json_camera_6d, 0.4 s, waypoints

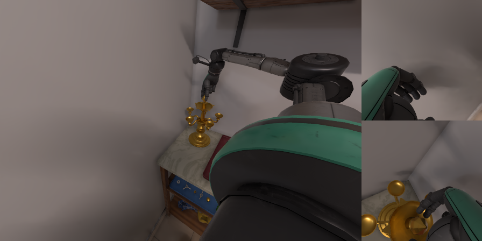R 137 -128 680, -9 96 25, -1 -25 97, 44, tips 15 17 124, 23 76 126, 6 77 125, -10 40 66, -21 39 60. L -355 543 290, -2 85 53, 68 40 -61, 39, tips 15 -20 124, 21 -74 125, 4 -74 126, -12 -75 122, -28 -76 109. Base. Head -46 34. Camera 603, 1 -82 -57
{"right": {"position": [0.137, -0.128, 0.680], "rotation": [-0.996, -0.084, -0.035, -0.013, -0.254, 0.967], "gripper": 0.044, "thumb": [0.015, 0.017, 0.124], "index": [0.023, 0.076, 0.126], "middle": [0.006, 0.077, 0.125], "ring": [-0.010, 0.040, 0.066], "little": [-0.021, 0.039, 0.060]}, "left": {"position": [-0.355, 0.543, 0.290], "rotation": [0.729, -0.348, 0.589, 0.684, 0.397, -0.612], "gripper": 0.039, "thumb": [0.015, -0.020, 0.124], "index": [0.021, -0.074, 0.125], "middle": [0.004, -0.074, 0.126], "ring": [-0.012, -0.075, 0.122], "little": [-0.028, -0.076, 0.109]}, "base": [0.000, 0.000, 0.000], "head": [-0.798, 0.595]}

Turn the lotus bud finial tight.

{"right": {"position": [0.136, -0.127, 0.681], "rotation": [-0.611, 0.381, -0.694, -0.761, -0.040, 0.647], "gripper": 0.044, "thumb": [0.015, 0.017, 0.124], "index": [0.023, 0.076, 0.125], "middle": [0.006, 0.077, 0.125], "ring": [-0.010, 0.040, 0.066], "little": [-0.021, 0.039, 0.059]}, "left": {"position": [-0.355, 0.543, 0.290], "rotation": [0.729, -0.348, 0.589, 0.684, 0.397, -0.612], "gripper": 0.039, "thumb": [0.015, -0.019, 0.124], "index": [0.021, -0.074, 0.125], "middle": [0.004, -0.074, 0.125], "ring": [-0.012, -0.075, 0.122], "little": [-0.027, -0.077, 0.109]}, "base": [0.000, 0.000, 0.000], "head": [-0.798, 0.595]}
